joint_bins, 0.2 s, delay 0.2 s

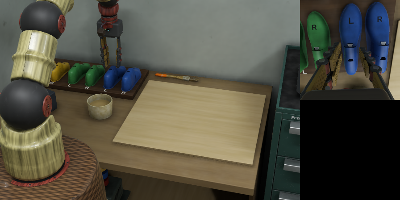R joints -4 49 18 56 0 57 5, 794 57 884, 0 0 -100, -2 -100 0, 38. Torso joints 228. Base. Camera -886 -600 1822, 81 24 -53, 27 -96 -2

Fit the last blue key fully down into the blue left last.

128 128 128 128 128 128 128 74 128 128 128 128
